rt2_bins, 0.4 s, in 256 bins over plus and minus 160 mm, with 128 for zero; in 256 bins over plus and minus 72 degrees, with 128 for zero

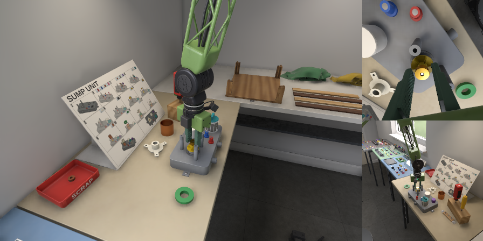R 749 15 75, 0 0 -100, -100 9 0, 32. Camera 387 480 546, 56 -63 -53, -75 -66 -2

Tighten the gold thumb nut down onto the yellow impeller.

0 128 128 128 128 128 191 178
